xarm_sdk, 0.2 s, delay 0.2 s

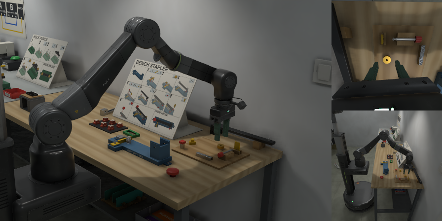R 665 -238 63, 0 0 -100, -99 -10 0, 48. Base. Camera -596 -1212 668, 67 68 -30, 72 -70 2
arm.set_servo_cartesian([664.9, -237.6, 63.4, -179.9, -0.2, -84.2])
arm.set_gripper_position(371)
base.move(0.0, 0.0, 0.0)

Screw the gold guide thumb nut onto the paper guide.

arm.set_servo_cartesian([664.5, -236.7, 32.6, -179.9, -0.2, -84.2])
